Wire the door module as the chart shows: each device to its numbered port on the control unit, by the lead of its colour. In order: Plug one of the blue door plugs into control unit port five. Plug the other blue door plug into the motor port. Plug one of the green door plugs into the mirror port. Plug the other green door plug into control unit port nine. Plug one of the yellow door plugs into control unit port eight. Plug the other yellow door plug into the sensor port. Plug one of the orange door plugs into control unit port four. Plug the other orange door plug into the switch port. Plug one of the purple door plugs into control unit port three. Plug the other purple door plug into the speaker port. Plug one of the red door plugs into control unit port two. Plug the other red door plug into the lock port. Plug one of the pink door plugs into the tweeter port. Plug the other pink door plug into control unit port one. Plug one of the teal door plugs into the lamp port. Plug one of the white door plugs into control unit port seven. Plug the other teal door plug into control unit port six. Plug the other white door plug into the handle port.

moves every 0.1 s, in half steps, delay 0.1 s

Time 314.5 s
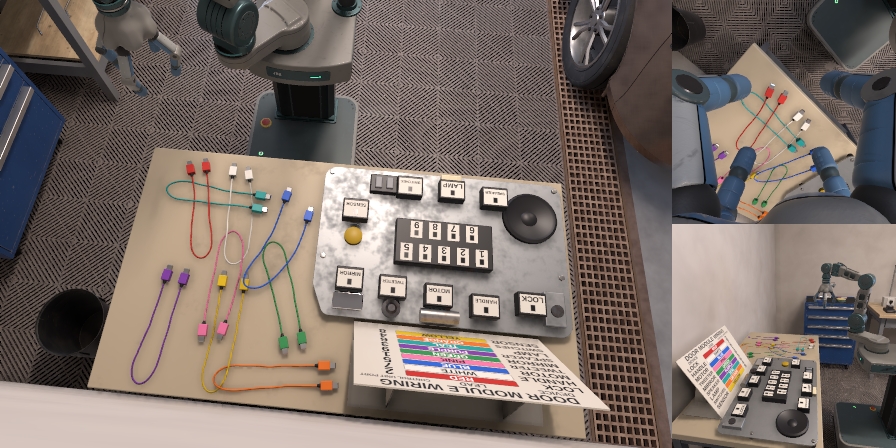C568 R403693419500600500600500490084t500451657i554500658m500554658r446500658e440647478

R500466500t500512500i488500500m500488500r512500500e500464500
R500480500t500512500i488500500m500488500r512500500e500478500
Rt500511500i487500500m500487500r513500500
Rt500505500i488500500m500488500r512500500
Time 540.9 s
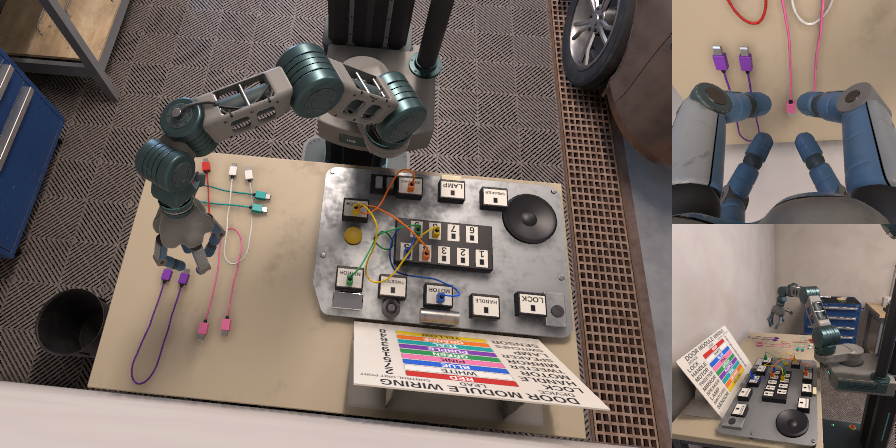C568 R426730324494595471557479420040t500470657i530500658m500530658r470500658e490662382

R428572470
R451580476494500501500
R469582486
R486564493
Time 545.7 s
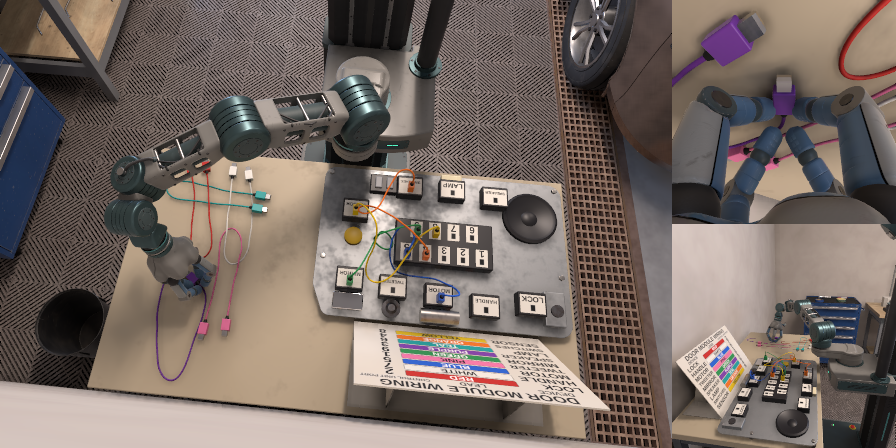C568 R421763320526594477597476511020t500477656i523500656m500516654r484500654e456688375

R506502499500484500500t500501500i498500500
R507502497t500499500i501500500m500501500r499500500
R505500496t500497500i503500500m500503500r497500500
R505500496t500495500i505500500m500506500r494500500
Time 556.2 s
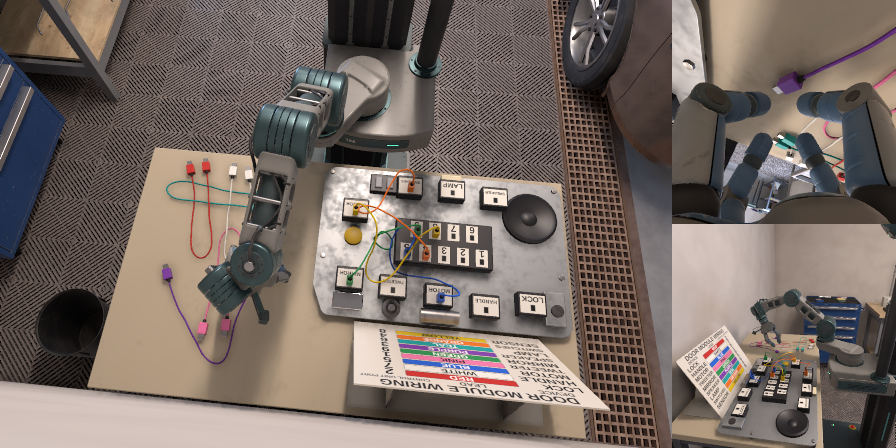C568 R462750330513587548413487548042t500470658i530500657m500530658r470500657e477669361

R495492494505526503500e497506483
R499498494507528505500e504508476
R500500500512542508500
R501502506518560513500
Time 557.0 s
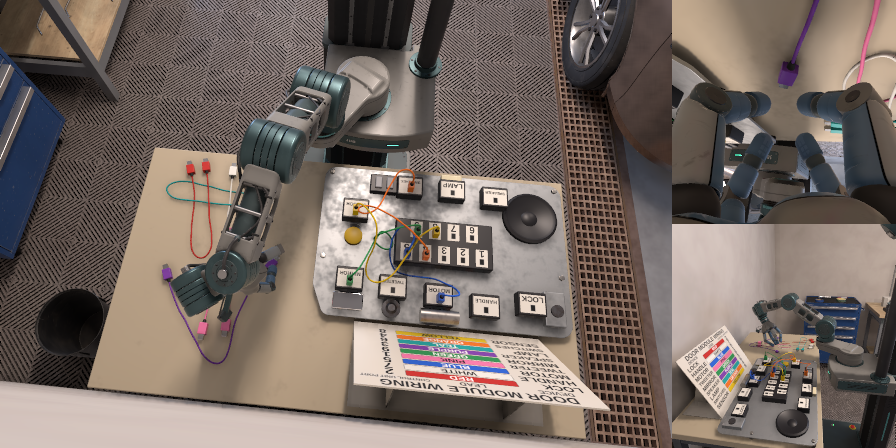C568 R462750331535580548464464586042t500470658i530500657m500530658r470500657e473677354

R501508503508518503500
hold
hold
hold
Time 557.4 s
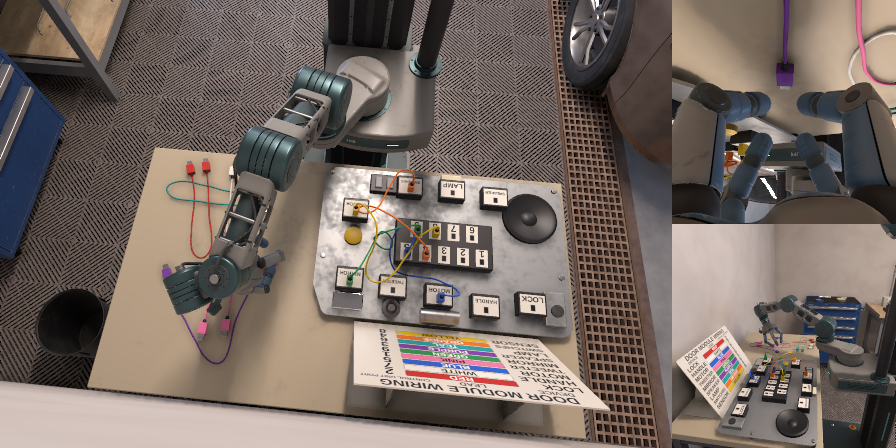C568 R462751332539579548475459588042t500470658i530500657m500530658r470500657e472678353

R505510503501498503500
R507524507
R509532508501500503500
R505534506
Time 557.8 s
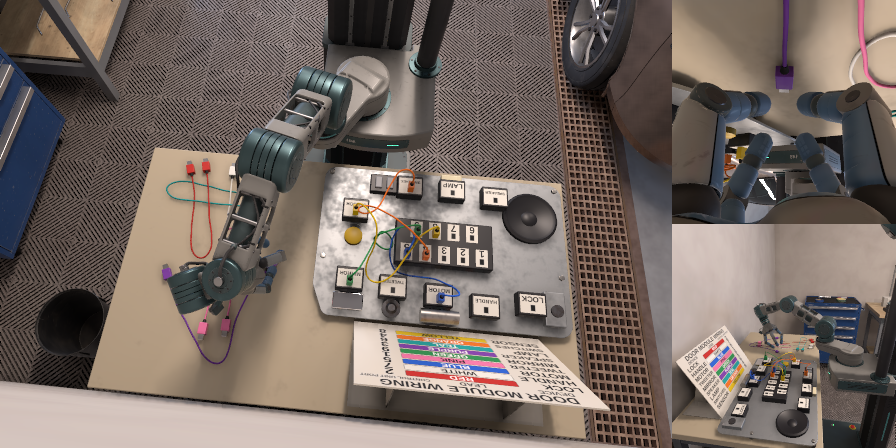C568 R463753332538579548475459588042t500470658i530500657m500530658r470500657e473679352

R502530504501500503500
R502526501
R501520498
R500514500t500506500i494500500m500494500r506500500
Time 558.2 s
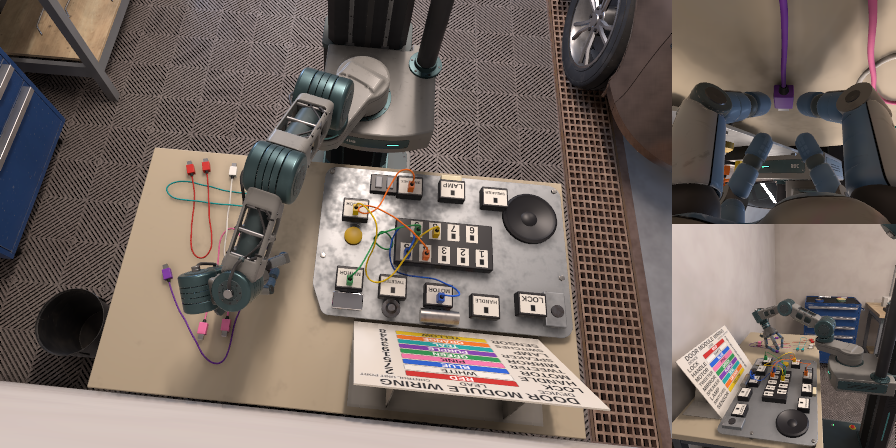C568 R463760333537579548476458588042t500470658i530500657m500530658r470500657e474684349

R498508499t500512500i488500500m500488500r512500500
R497504498t500513500i488500500m500488500r512500500
R498504496t500503498i496500498m500496498r504500498
Rt500509494i486500492m500489493r511500493
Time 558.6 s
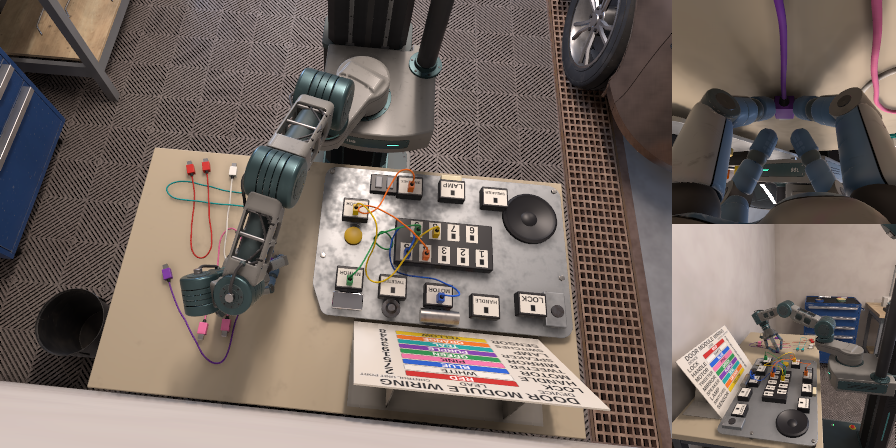C568 R463762333537579548476458588025t500477659i524500659m500521658r479500658e474686349

R498504499t500516490i476500485m500481487r519500487
Rt500518490i473500484m500479487r520500487
Rm500487492r513500492
Rt500516491
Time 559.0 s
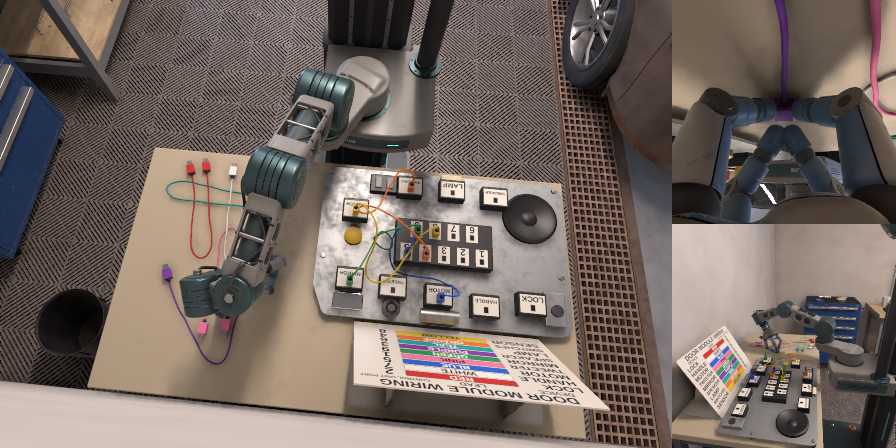C568 R463762332537579548476458587012t500478656i522500657m500510650r490500650e474687348

hold
hold
hold
Re511494491
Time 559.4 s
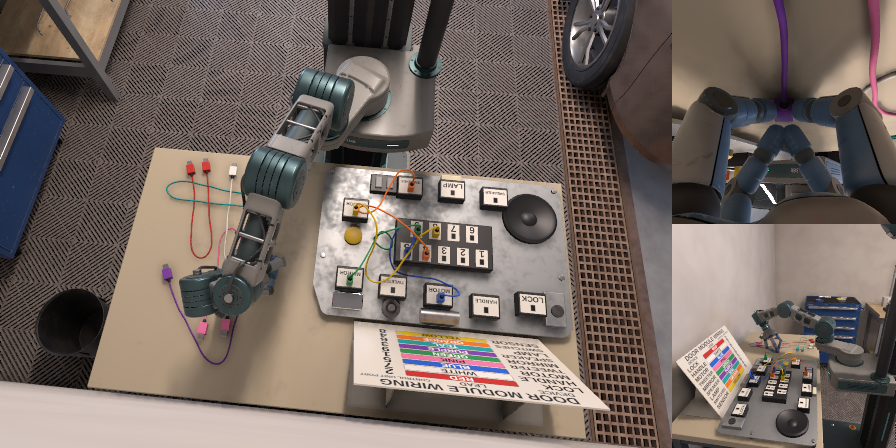C568 R463762332537579548476458588012t500478656i522500657m500510650r491500650e474687348

Re518490488
Re521490490
Re519490496
hold
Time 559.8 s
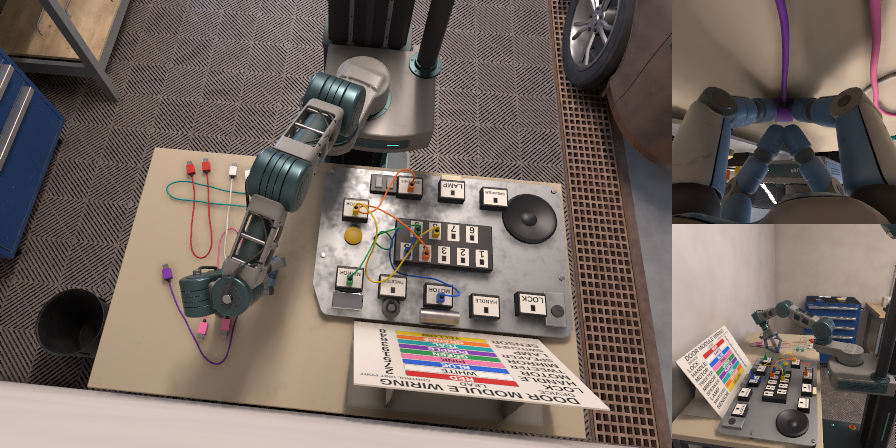C568 R463762332537579548476458588012t500478656i522500656m500510650r491500650e477685347

Re512490504
hold
Re512488508
hold
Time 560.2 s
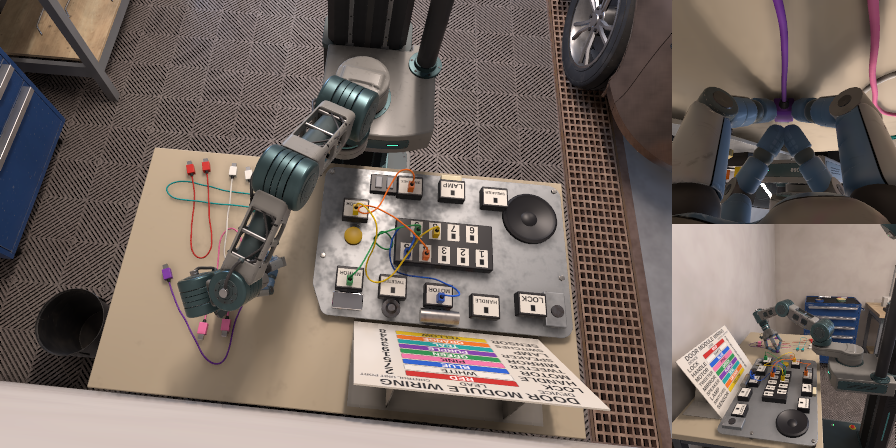C568 R463762332537579548476458587012t500478656i522500656m500510650r491500650e480683347

Re505488511
hold
Re501490513
hold
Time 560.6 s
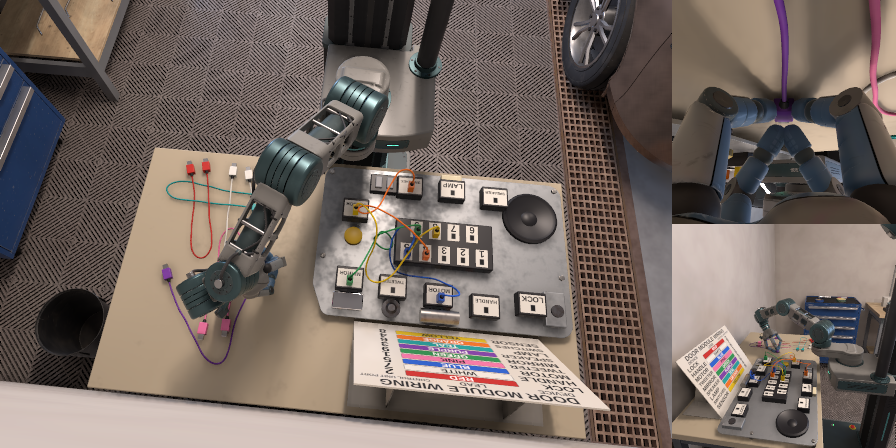C568 R463762333537579549476458587012t500478656i522500656m500510650r491500650e481682349

Re496492512
hold
Re490496510
R500488500
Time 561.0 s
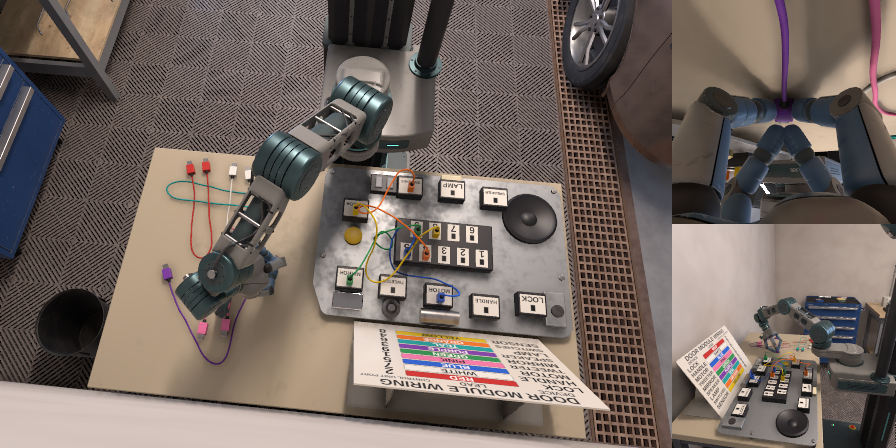C568 R463762332537579549476458587012t500478656i522500656m500510650r491500650e480680351

R499470502496500499500
R499440502489500502500
R499408502483498503500
R487384501477492506500
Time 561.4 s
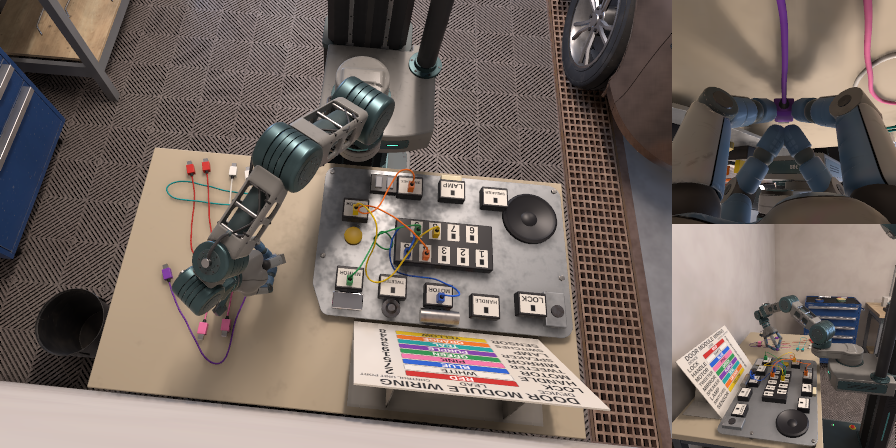C568 R463756332536581546476461589012t500478656i522500656m500510650r491500650e481675354

R471376500467488509500t500515493i474500484
R453386501464480514500e517438563
R444400500464472517500e500446563
R433410498465464522500e492468553
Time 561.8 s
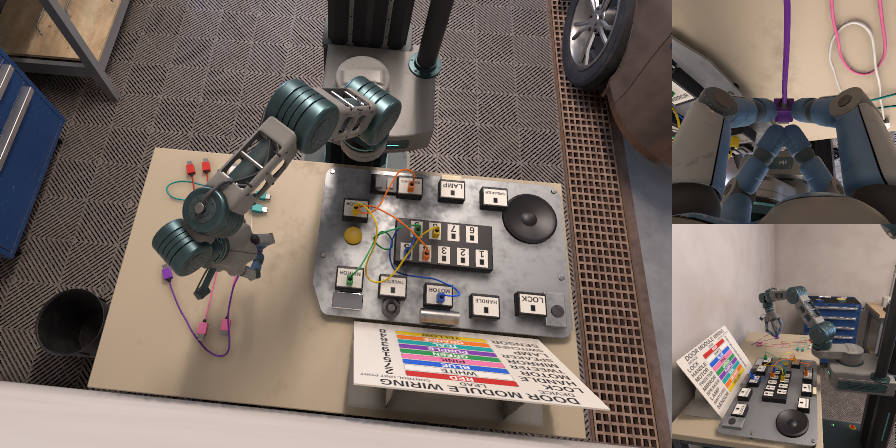C568 R456729332524593527467481593012t500478656i522500656m500510650r491500650e487658369

R421412499465456527500
R420414500467450531500
R413412499471444536500
R409412498478442538500
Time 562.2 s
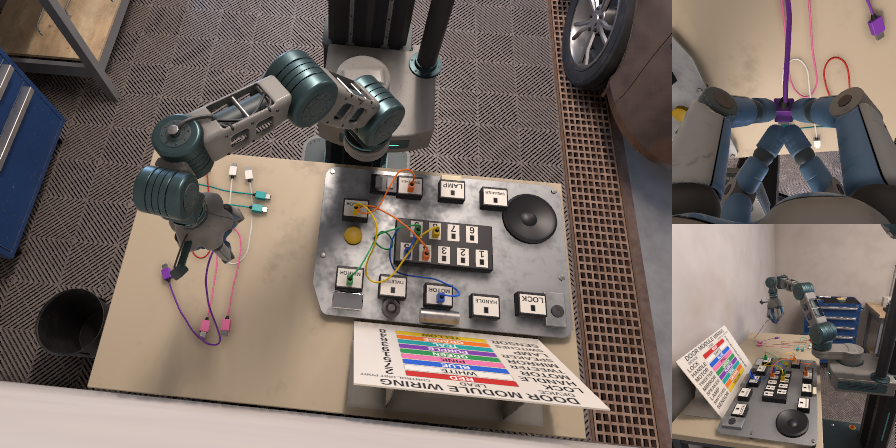C568 R441712331501600509444493583012t500478656i522500656m500510650r491500650e486657375

R419410498485442543500
R429406497488442545500
R441402498493444546500
R450396499498444549500
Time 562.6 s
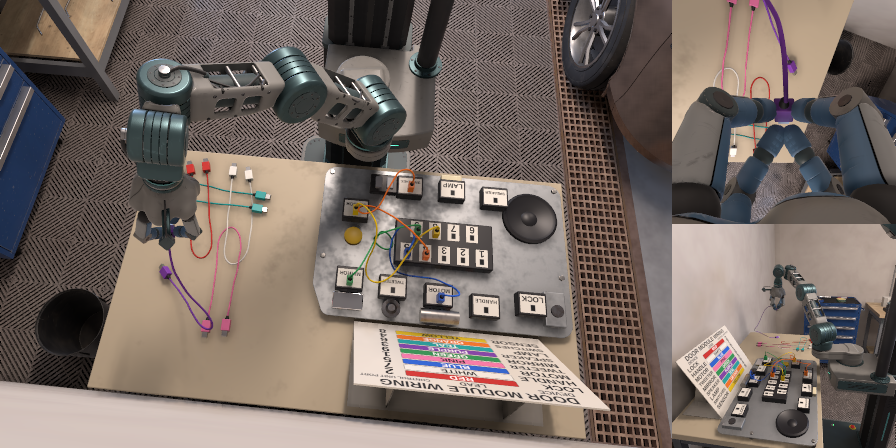C568 R424693330471595491418480554012t500478656i522500656m500510650r491500650e482659378

R464390499501446552500e498510511
R477386499504450551500e504504512
R493384500506454548500e506496509
R496394499508460545500e502490511
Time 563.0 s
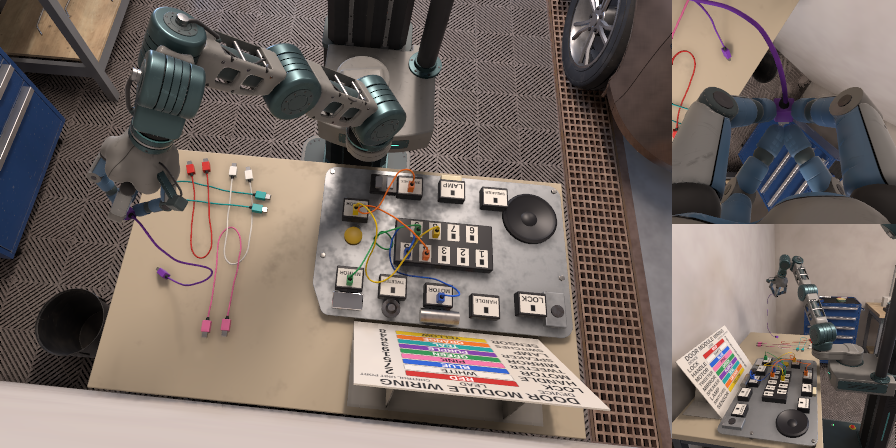C568 R415669330446580475416449520012t500478656i522500656m500510650r491500650e480660380

R500408500508470537500
R508422498506476531500
R515436496506478523500
R525448495506480519500
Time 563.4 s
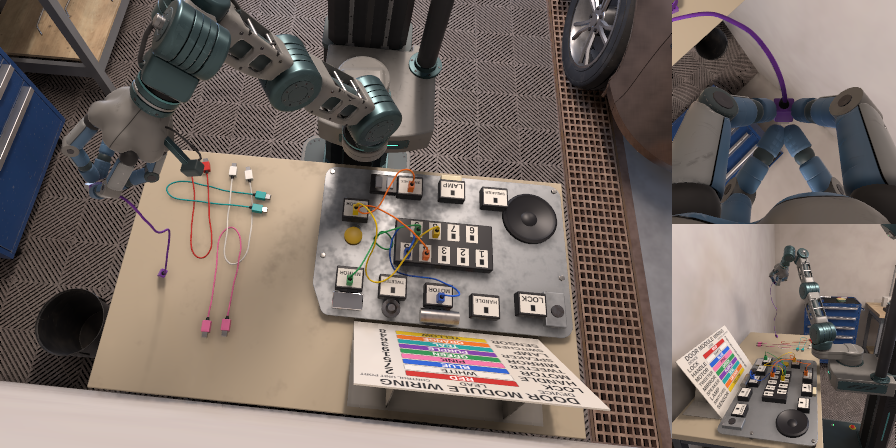C568 R415649330433565464431427497012t500478656i522500656m500510650r491500650e481657383

R537462492509480516500
R546476490510478514500e535490505
R551486489511478512500e543494505
R554494489512478511500e540492508
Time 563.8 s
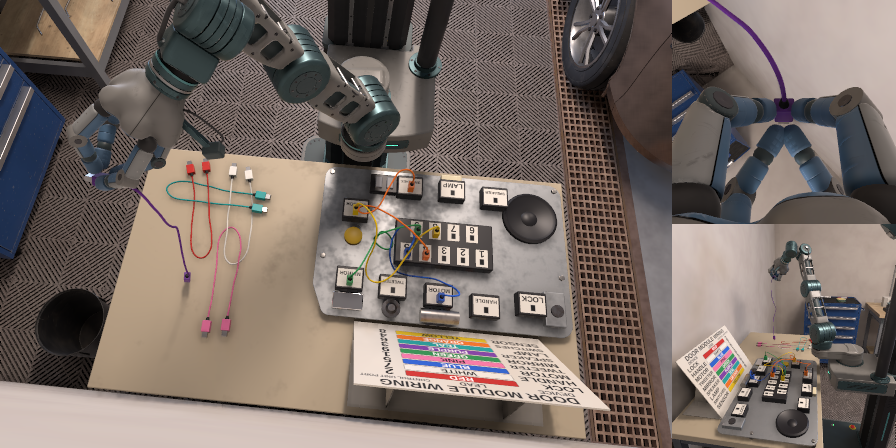C568 R422640328431559457442420483012t500478656i522500656m500510650r491500650e486654384

R552498488513476509500e540494506
R551502489516476509500e543492508
R554504489516476509500e542490510
R554506489516476509500e540496506
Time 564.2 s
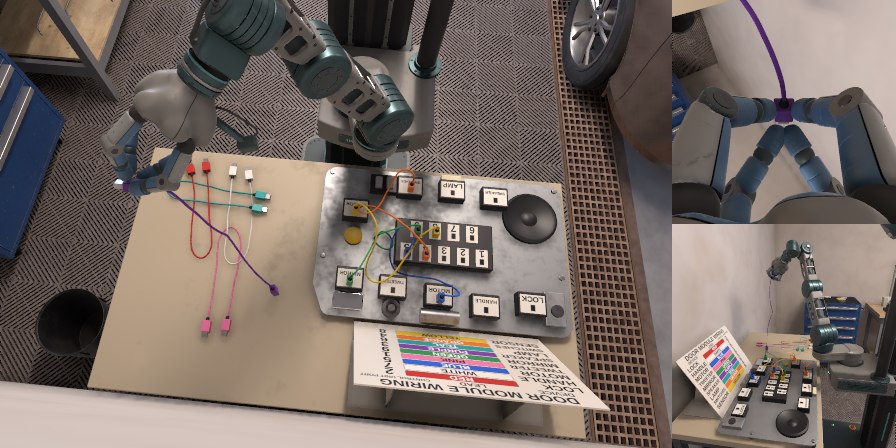C568 R433640325435558452453419466012t500478656i522500656m500510650r491500650e494652385

R551512489514476507500e539500507
R550520488517476507500e535502505
R548526490520476506500e534502504
R546536490523476506500
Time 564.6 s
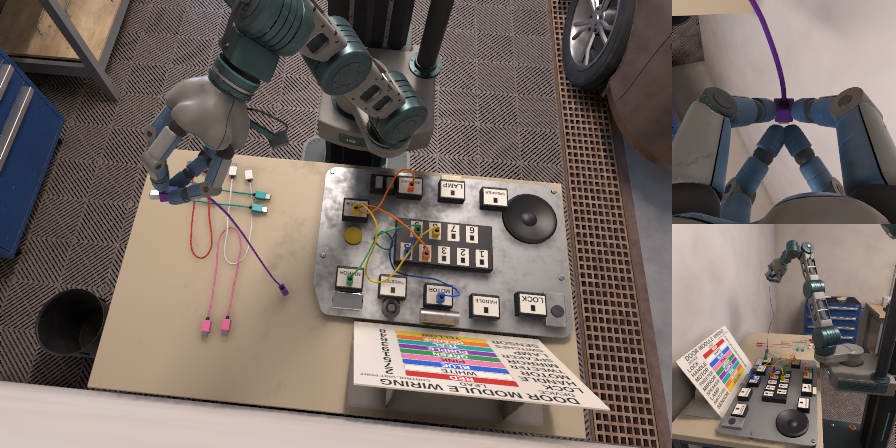C568 R446643322441561447468422447012t500478656i522500656m500510650r491500650e504652387

R549546492524474507500
R552552492527470507500
R560560490533466506500e550514512
R568568489535462505500e559516517
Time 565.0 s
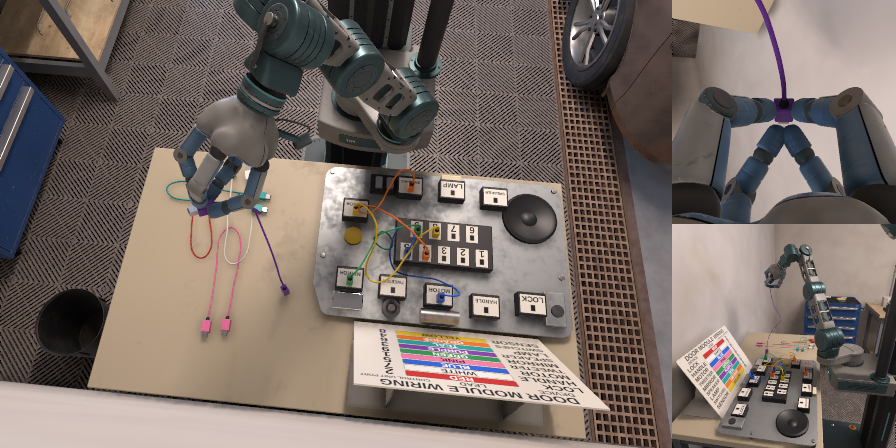C568 R455651321447566447482430431012t500478656i522500656m500510650r491500650e507654387

R583574489540456506500e554512510
R585580486541450507500e547512506
R590588482544446506500e548516501
R598586485547444506500e548512494
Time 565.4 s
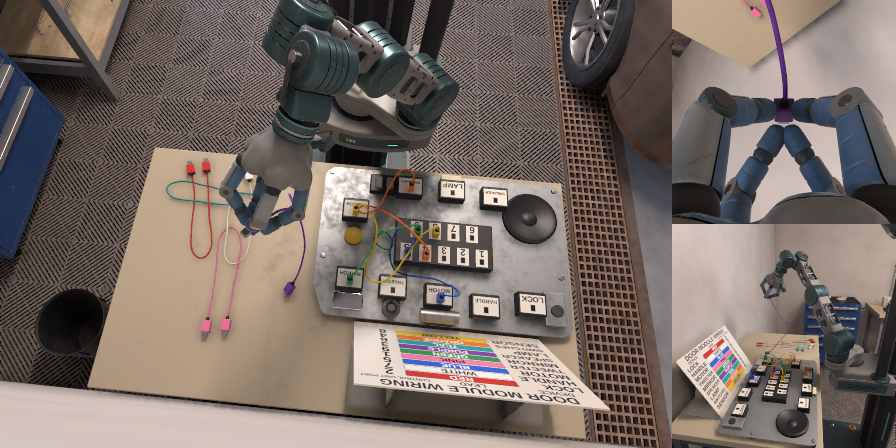C568 R473669317462580454515456412013t500478656i522500656m500510650r491500650e521658389

R600584489547442506500e544508489
R602578493544440506500e542506488
R605568502539438507500e544508496
R609556512532434507500e545508509
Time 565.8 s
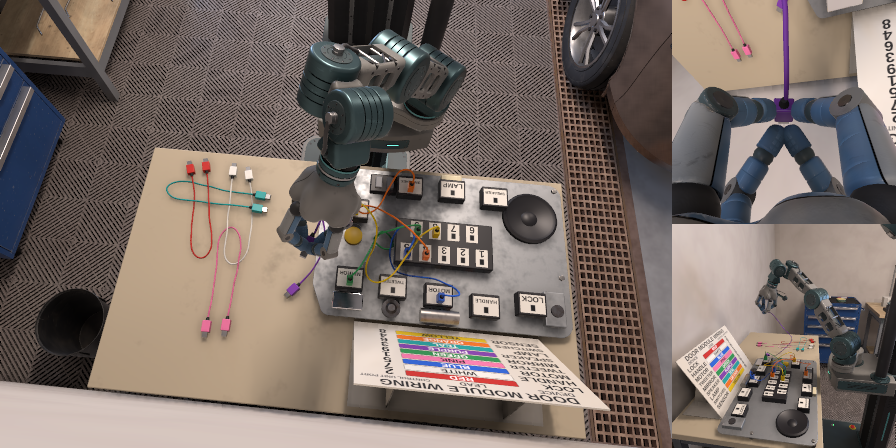C568 R495687316475591468554486417013t500478656i522500656m500510650r491500650e530660387

R608548519528432509500e547508520
R606546522525430510500e544510518
R606544519525430510500e545512516
R603544520525432510500t500515493i474499484e544514513
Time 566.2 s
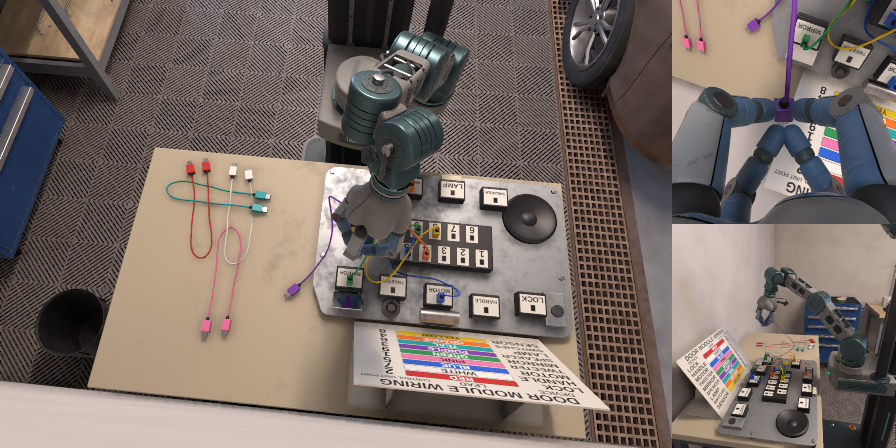C568 R518697319482595476588505453013t500478656i522500656m500510650r491500650e539663391

R603542520524432511500e545516509
R606542519523430513500e547520506
R610548520523430513500e549522502
R613554522524434514500e555528494
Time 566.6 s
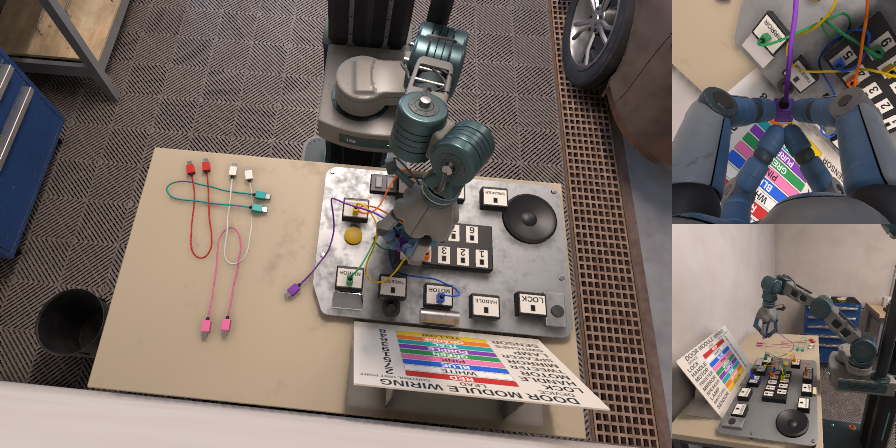C568 R538706323484597483599516497013t500478656i522500656m500510650r491500650e547666392

R613560522525438517500e561536489
R613568520526446518500
R606580519527458521500
R585576515522470520500
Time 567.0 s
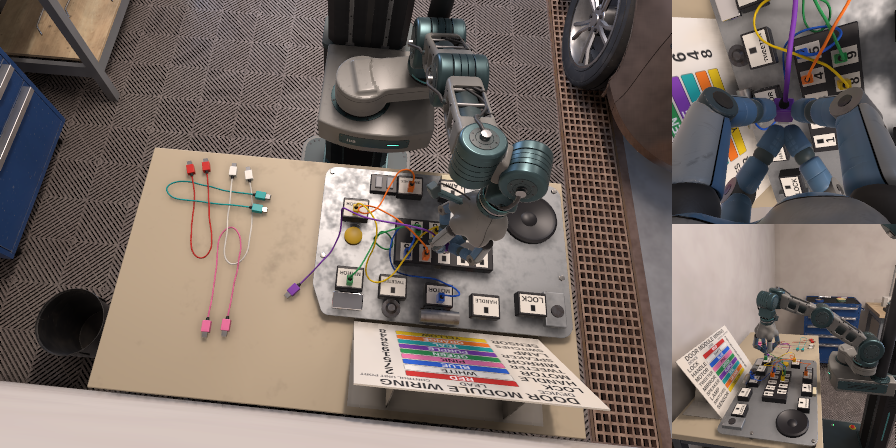C568 R564720328476597494585524548013t500478656i522500656m500510650r491500650e563676388

R546544507511484512500
hold
Ri474499484
hold
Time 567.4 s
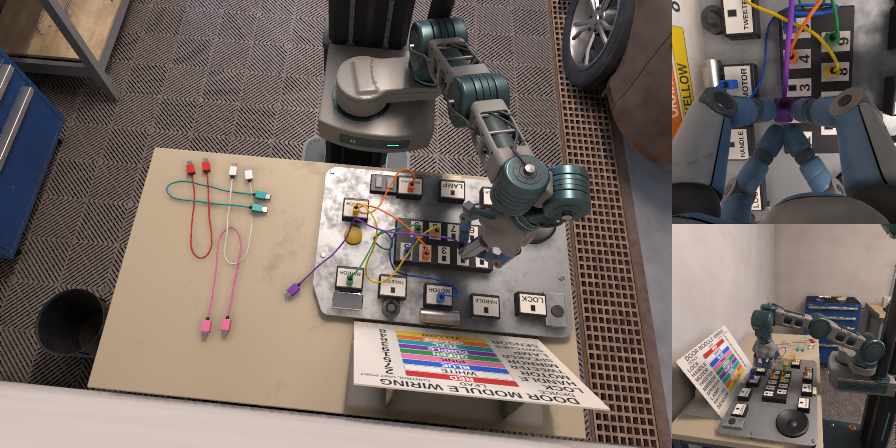C568 R573728330469595498577526558013t500478656i522500656m500510650r491500650e568680386

Ri474499484
Ri474499484
R508518503504498505500i474499484
R524552504511496512500i474499484
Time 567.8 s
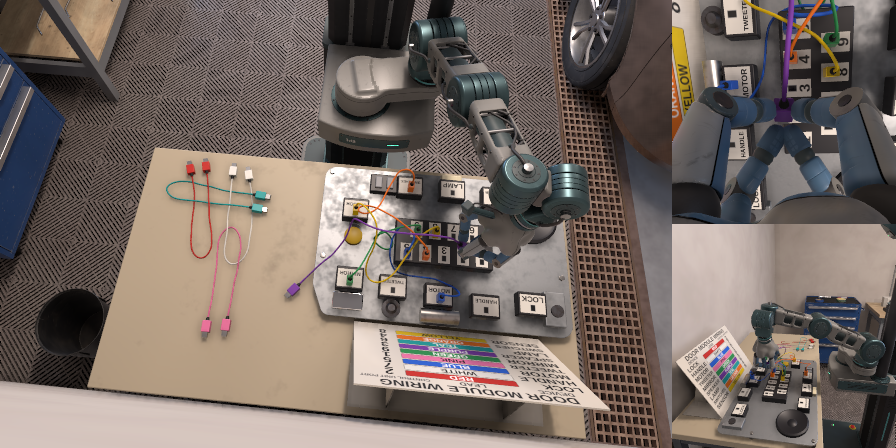C568 R572728330469595498577526558013t500478656i522500656m500510650r491500650e568681386

R534566504513494516500i474499484
R527552504508494513500i474498484
R512528504503496507500i474498484
R503512502i474498484
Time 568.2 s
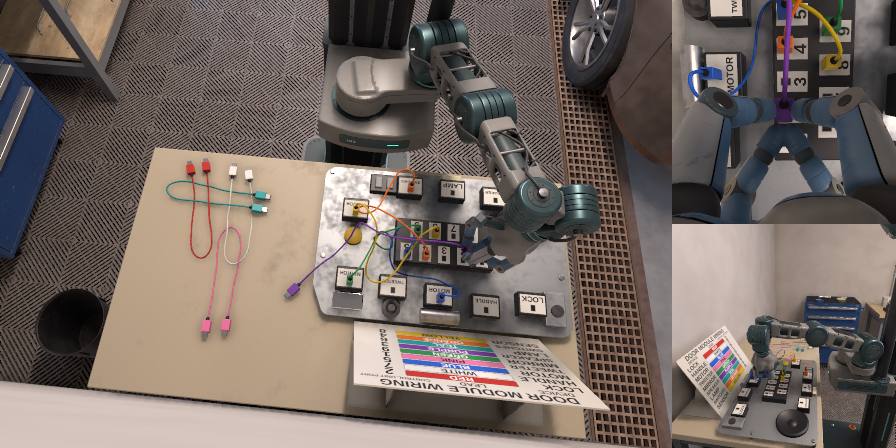C568 R578739331461592504573528563013t500478656i522500656m500510650r491500650e574688382

Ri474498484
Ri474498484
Ri474498484
Ri474498484
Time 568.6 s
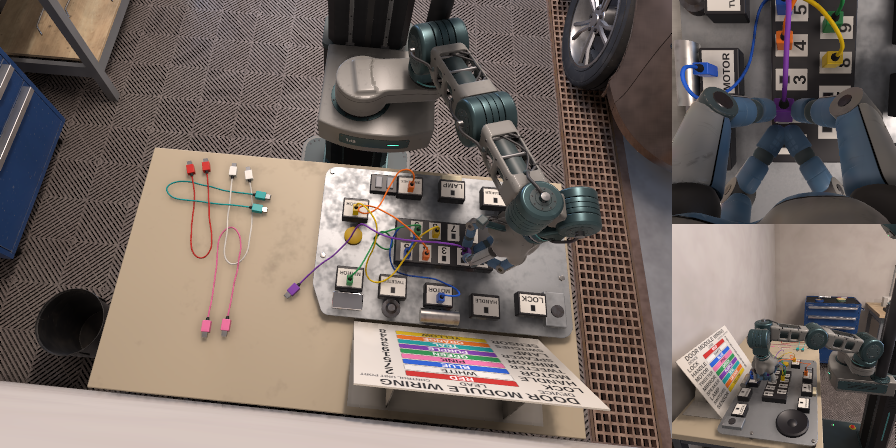C568 R578740331460591504572529563013t500478656i522500656m500510650r491500650e574690382

R500498500501500498500i474498484
R494494501508502488500i474498484
R488488499514504480500i474498484
R482486497517506475500i474498484
R484488499518506474500i474498484
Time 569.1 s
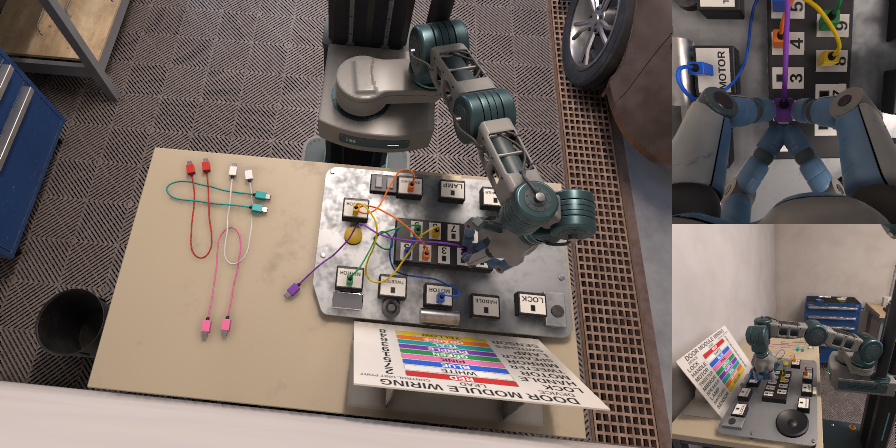C568 R577739331466594509574521564013t500478656i522500656m500510650r491500650e571685381

R486488500519506472500i474498484
R487490498519506472500i474498484
R488490496518506474500i474498484
R489492498517506475500i474498484
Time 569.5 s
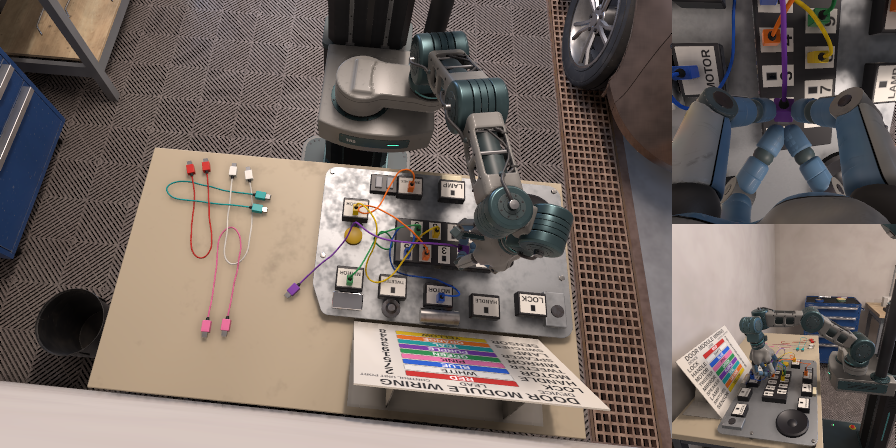C568 R575737331488596524579494561013t500478656i522500656m500510650r491500650e562670376

R491494499516506477500i474498484
R494496498512504479500i474498484
R494498498511504481500i474498484
R494498498513504482500i474498484
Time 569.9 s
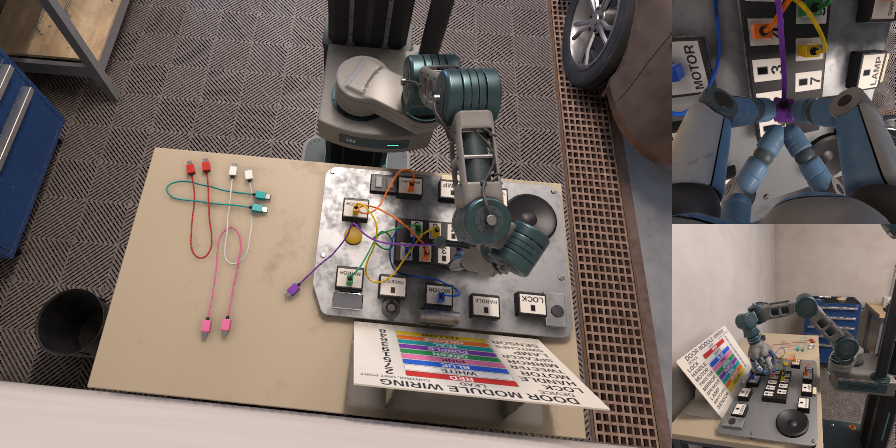C568 R574736331502594533579478558013t500478656i522500656m500510650r491500650e555660372

R492500497515506479500i474498484
R494502501i474497484
R503506507499500502500i474497484e500486510
R513508509491496516500i474497484e539462563
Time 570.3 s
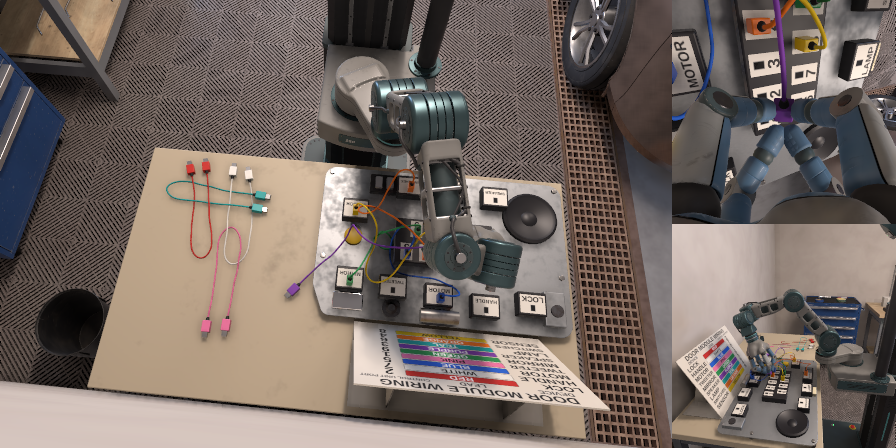C568 R573735330514591539577465553013t500477656i521500656m500510650r491500650e542658361

R510506507486494524500i474497484e548456575
R507504500482494526500i474497484
R509504501481494528500i474497484
R512504501480494530500i474497484
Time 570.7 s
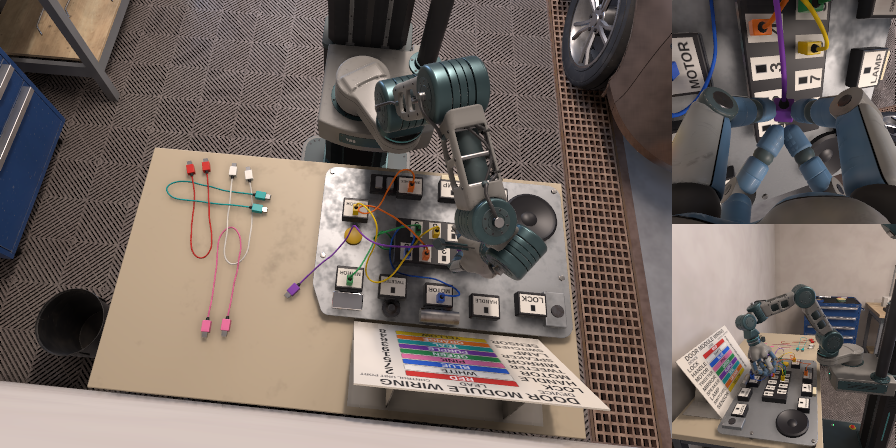C568 R575738331500595532579480558013t500477656i521500656m500510650r491500650e549652371

R512504501478494528500i474497484
R512506501479492527500i475497484
R512506504481494528500i475497484
R513508502480494530500i475497485
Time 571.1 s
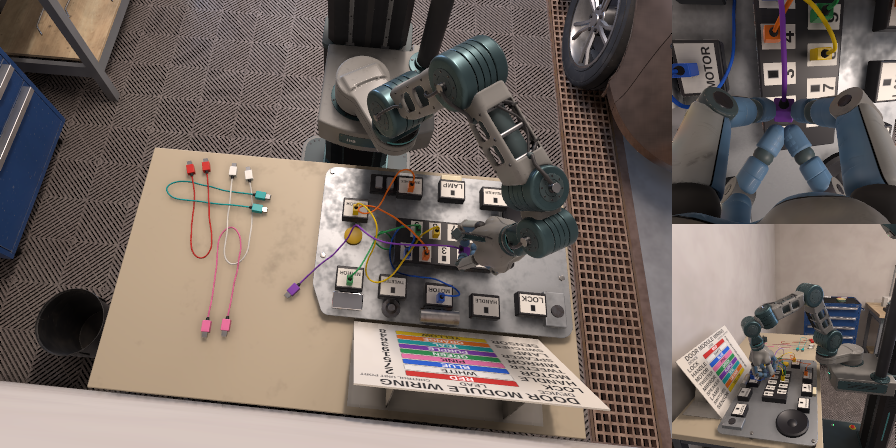C568 R576739331479596517578506563013t500477656i521500655m500510650r491500650e557651377

R513508502480494530500i475497485
R512508504483494525500i475497485
R509504504491496516500t499516492i475497485
Rt499516492i475497485
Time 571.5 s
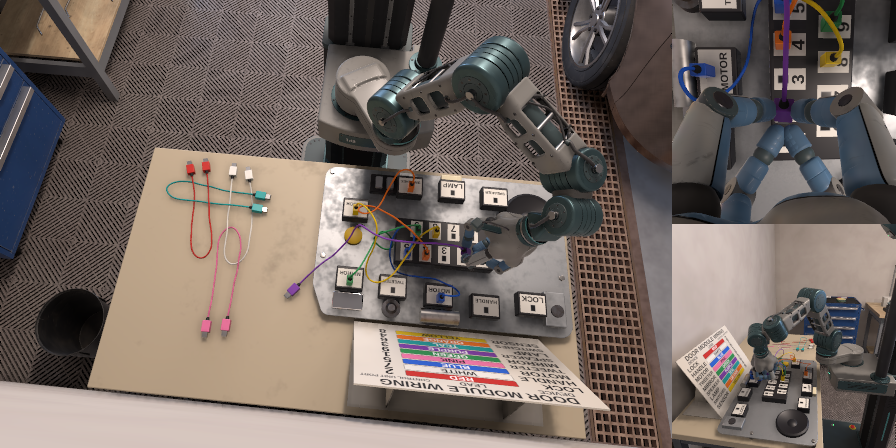C568 R578740331461592505572527564013t500477656i521500655m500510650r491500650e568655378

Rt499516492i475496485
R500502500499500502500t499516492i475496485
Rt499516492i475496485
Rt499515493i476496486m500490494r510500494
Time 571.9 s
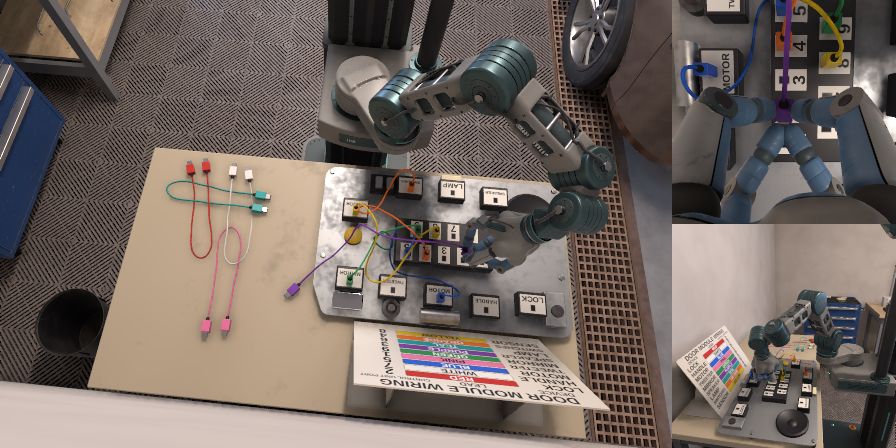C568 R578740331460591504572529563013t500477656i521500655m500510650r491500650e569655378

R491500503499498504500t499513494i478496488m500492496r507500496
R479500505499496509500t499512494i480496489m500494496r506500496
R467502506501496513500t499511495i481496490m500495497r505500497
R459506506500496517500t499511495i482496490m500496497r504500497
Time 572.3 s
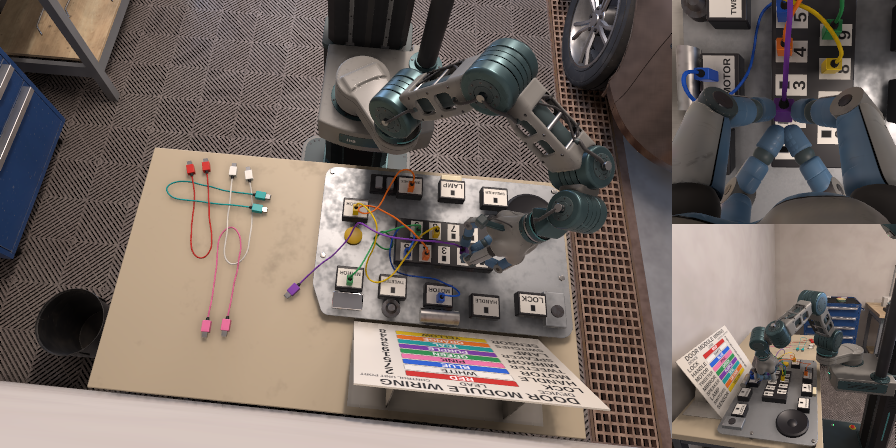C568 R576740331457590503570531564014t500477656i521500655m500510651r490500651e569655379

R462514505501494520500t499511495i483496491r504500498
R471522507501494520500i483496492m500496498r503500498
R482528505501494516500t499510495i484495491
R492528502499496512500t499510496i484495492m500497498
